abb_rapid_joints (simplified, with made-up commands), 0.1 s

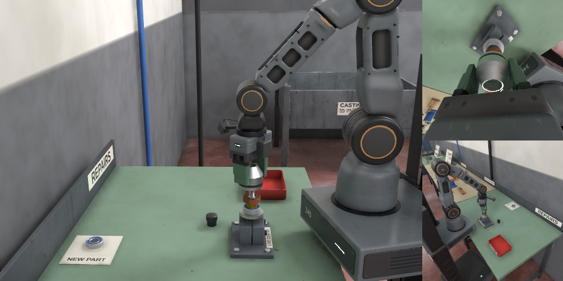R joints 15 -3 141 0 42 -141, 322 -70 179, 0 0 -100, -80 -60 0, 58. Torso joints 575. Base. Camera 612 921 603, -18 -93 -31, -98 20 -1
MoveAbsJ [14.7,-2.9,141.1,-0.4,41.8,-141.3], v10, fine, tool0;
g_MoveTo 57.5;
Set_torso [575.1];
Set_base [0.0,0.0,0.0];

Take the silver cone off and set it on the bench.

MoveAbsJ [13.6,0.8,134.7,-0.4,44.6,-140.2], v300, fine, tool0;
g_MoveTo 47.6;
Set_base [0.1,0.0,0.0];
